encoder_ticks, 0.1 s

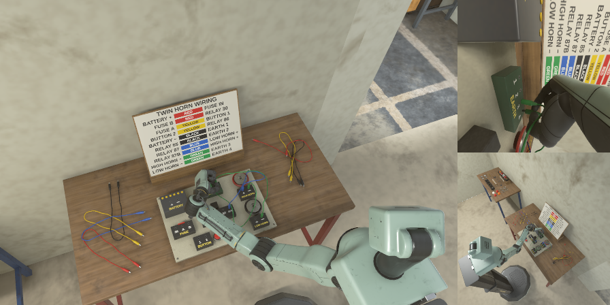R joints -34 31 62 -60 -73 14, 720 175 67, 15 -78 -61, 99 17 4, 0, tips 21 43 129, 25 66 132, 8 54 76, -14 51 67. Torso joints 676. Base. Camera -84 447 1574, 52 -21 -83, -33 -94 3
1666,2396,2753,1363,1214,2209,0,21,43,129,25,66,132,8,54,76,-14,51,67,676,0,0,2048

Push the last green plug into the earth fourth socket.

1665,2393,2757,1364,1212,2209,0,25,67,115,30,43,115,8,54,77,-14,52,68,676,0,0,2048
